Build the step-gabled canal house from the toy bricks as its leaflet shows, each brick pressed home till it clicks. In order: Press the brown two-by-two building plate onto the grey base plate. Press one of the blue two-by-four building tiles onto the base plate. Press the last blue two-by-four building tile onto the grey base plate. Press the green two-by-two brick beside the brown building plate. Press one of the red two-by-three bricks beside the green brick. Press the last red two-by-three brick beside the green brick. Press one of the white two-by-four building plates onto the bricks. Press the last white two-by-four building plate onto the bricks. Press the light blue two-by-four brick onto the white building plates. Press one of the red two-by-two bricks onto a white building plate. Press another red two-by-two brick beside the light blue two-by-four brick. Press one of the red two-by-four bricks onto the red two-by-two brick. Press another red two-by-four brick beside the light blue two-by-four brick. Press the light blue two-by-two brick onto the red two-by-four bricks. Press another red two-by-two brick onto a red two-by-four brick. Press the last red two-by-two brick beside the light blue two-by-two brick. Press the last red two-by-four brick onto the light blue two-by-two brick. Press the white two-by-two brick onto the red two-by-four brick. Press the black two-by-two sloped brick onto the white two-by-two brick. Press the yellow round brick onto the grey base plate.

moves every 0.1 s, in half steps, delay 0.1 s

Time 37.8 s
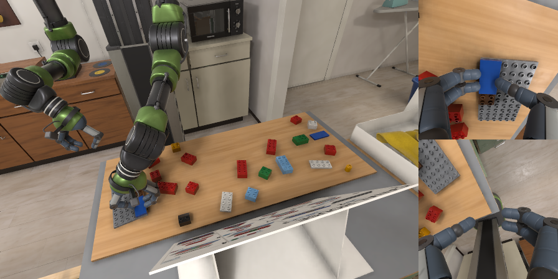C540 R389605376500600500400500507040t500471630i512528631m488528631e359551463 L437630336496600498408496461021t500519628i512481630m488481630e465541422

L500502503t500499500i500501500m500501500
L500500503t500501500i500499500m500499500
Lt500502500i500498500m500498500
L498498501t500504500i500496500m500496500
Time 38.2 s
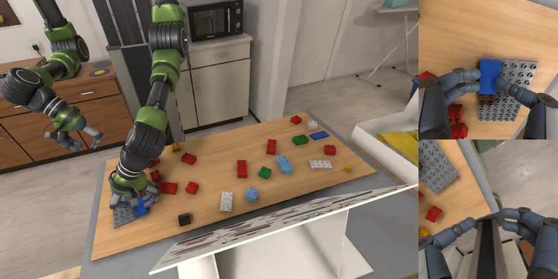C540 R389605376500600500400500507040t500471630i512528631m488528631e359551463 L437630336496600498408496461022t500519628i512480630m488480630e465541423

L497492500502500496500t500505500i500495500m500495500
L498484497502500493500t500498502i500504501m500504501
L499484498502500493500t500497502i500504501m500504501
hold
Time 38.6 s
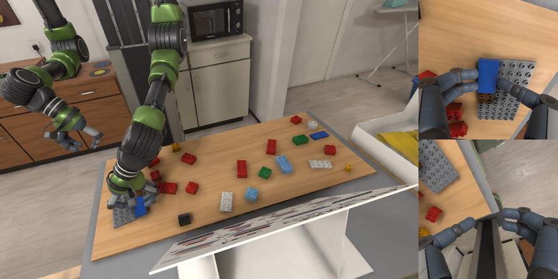C540 R389605376500600500400500507040t500471630i512528631m488528631e359551463 L436629335499600499408499461024t500520629i512480631m488480631e464541422

Lt500496500i500505500m500505500
Lt500498499i500502499m500502499
Lt500497500i500503500m500503500
Lt500498499i500501499m500502499
Lt500499500i500502500m500502500
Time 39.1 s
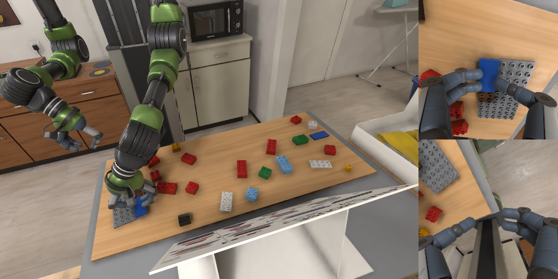C540 R389605376500600500400500507040t500471630i512528631m488528631e359551463 L436629335500600500408500461015t500516629i512484630m488485630e464541422

Lt500498499m500502499
Lt500500501m500501500
hold
L500504503
L500508503
L498518501
L500524500
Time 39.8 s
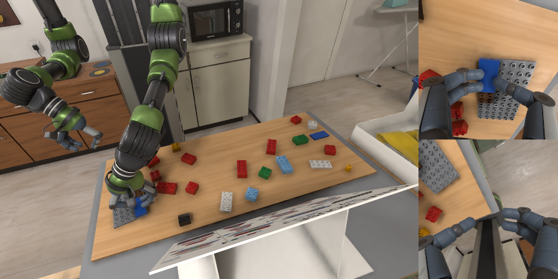C540 R389605376500600500400500507040t500471630i512528631m488528631e359551463 L436629336500600500408500461014t500516630i512485630m488485630e464541422

L501530502
L504534505m500499501
L504532505t500502502i500499502
Lt500504503m500499502
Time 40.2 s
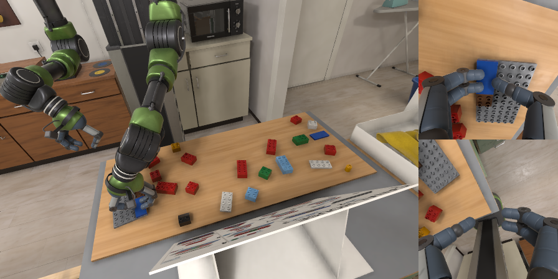C540 R389605377500600500400500507040t500471630i512528631m488528631e359551463 L435631335499600499408499461011t500513627i512486629m488486629e464539419

Lt500504505m500499503
Lt500505505i500499503
Lm500498504
L505526506t500506506i500498504
L505512506t500507507
L506494505m500497504
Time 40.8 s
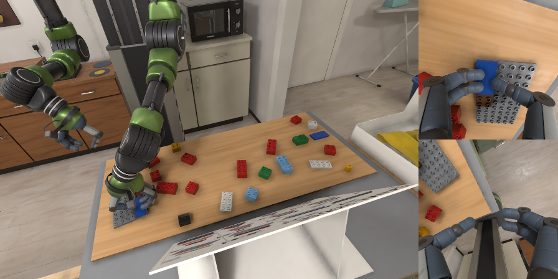C540 R389605377500600500400500507040t500471630i512528631m488528631e359551463 L436631335500600499408499461011t500514627i512486630m488486630e464540419

L512476509502498499500t500508507i500497504m500497504
L521458514502496499500
L546446528500492500500t500502501i500500499m500500499
L572444543500486500500t500497497i500501498m500501498
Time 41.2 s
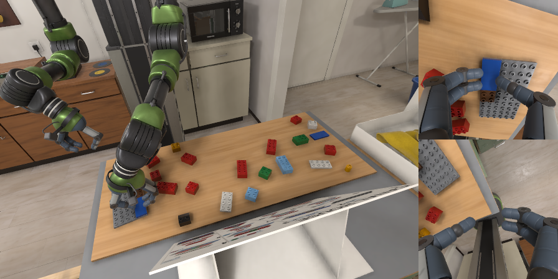C540 R389605376500600500400500507040t500471630i512528631m488528631e359551463 L439625336500600500409500460020t500521634i512484633m488483633e466543426

L597454557500480500500t500496496i500501497m500502497
L610462560500478500500t500497497
L617474563500476500500t500498498
L617480563502474499500
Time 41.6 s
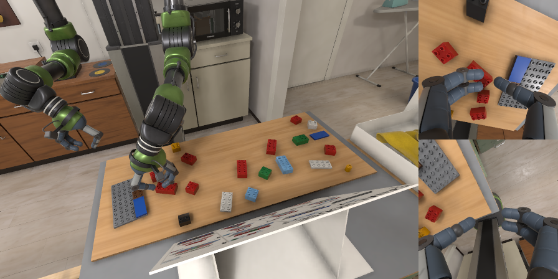C540 R389605376500600500400500507040t500471630i512528631m488528631e359551463 L454619345499600500413499450015t500517630i512485631m488485630e470548438

L618484564502472499500
L616486566500470497500
L616490566500468497500
L616492566502466499500
